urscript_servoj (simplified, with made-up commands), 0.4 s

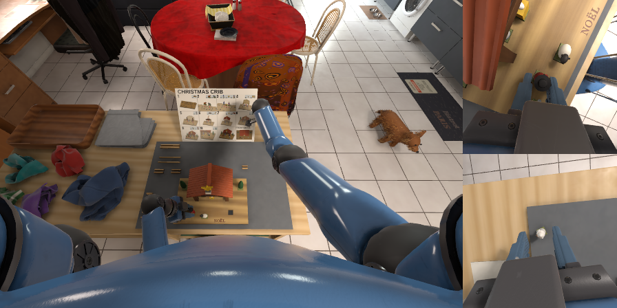R joints -9 43 36 -24 -82 98, 663 -214 130, 3 -40 -91, -100 -8 0, 41. L joints 18 -24 110 24 -87 -95, 291 187 53, 10 -40 -91, -97 -25 0, 27. Torso joints 801. Base. Head 0 60. Camera 97 0 910, 50 0 -87, 0 -100 0
right: servoj([-0.1573, 0.7592, 0.6341, -0.4180, -1.4380, 1.7142])
right: rq_move(145)
left: servoj([0.3142, -0.4246, 1.9138, 0.4263, -1.5222, -1.6610])
left: rq_move(183)
set_torso([0.801])
set_base([0.000, 0.000, 0.0000])
set_head([-0.0015, 1.0458])

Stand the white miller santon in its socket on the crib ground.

left: servoj([0.2860, -0.4458, 2.1663, 0.3873, -1.7104, -1.5505])
set_base([0.000, 0.000, -0.0004])
